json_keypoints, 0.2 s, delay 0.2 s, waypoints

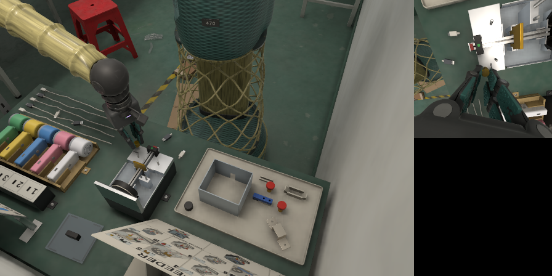R 651 -165 119, 0 0 -100, 74 -67 0, 15. Base. Camera 1140 167 815, -59 -13 -79, -17 98 -4
{"arm": {"points": [650.5, -165.3, 239.2, 637.6, -153.8, 119.2, 663.5, -177.0, 119.2]}, "base": [0.0, 0.0, 0.000]}

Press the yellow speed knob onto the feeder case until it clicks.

{"arm": {"points": [651.1, -164.9, 228.8, 641.1, -156.0, 108.7, 661.7, -174.1, 108.8]}, "base": [-0.2, 0.0, 0.001]}
